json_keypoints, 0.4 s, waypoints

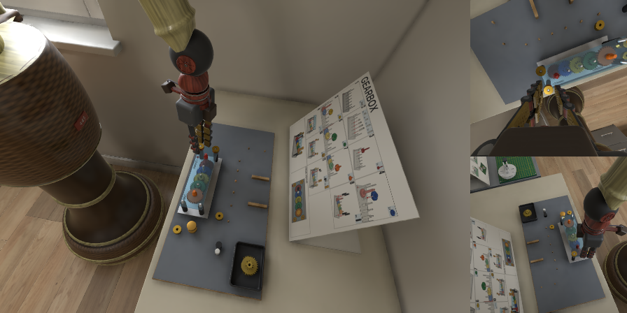R 558 -29 95, -1 0 -100, -39 -92 0, 28. Base. Camera 661 -419 606, 0 57 -82, 99 8 6
{"arm": {"points": [559.3, -28.6, 214.9, 567.5, -6.7, 94.8, 549.0, -50.6, 95.0]}, "base": [0.0, 0.0, 0.000]}

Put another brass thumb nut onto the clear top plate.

{"arm": {"points": [558.9, -29.1, 237.3, 566.9, -7.2, 117.2, 548.7, -51.3, 117.5]}, "base": [-0.1, 0.0, 0.000]}
